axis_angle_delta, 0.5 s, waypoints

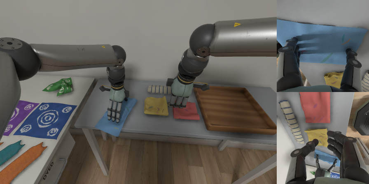R 581 -114 134, 26 5 -96, -97 2 -26, 24, tips 0 -21 145, 23 20 146, 0 20 146, -23 20 147. L 612 146 17, 0 1 -100, 97 -26 -1, 126, tips 0 77 144, 23 -74 147, 0 -75 147, -23 -75 147. Base. Camera 139 7 550, 75 7 -66, 9 -100 0

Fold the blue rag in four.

right position: 0.0 0.0 0.0; gripper: 2.4; thumb: 0.0 0.0 0.0; index: 0.0 0.0 0.0; middle: 0.0 0.0 0.0; ring: 0.0 0.0 0.0
left position: -1.2 -1.2 -0.3; rotation: 0.01 -0.01 1.00 16.4; thumb: 0.0 -0.1 0.1; index: 0.0 0.0 0.0; middle: 0.0 0.1 0.1; ring: 0.0 0.1 0.1
base: 0.0 0.0 0.0
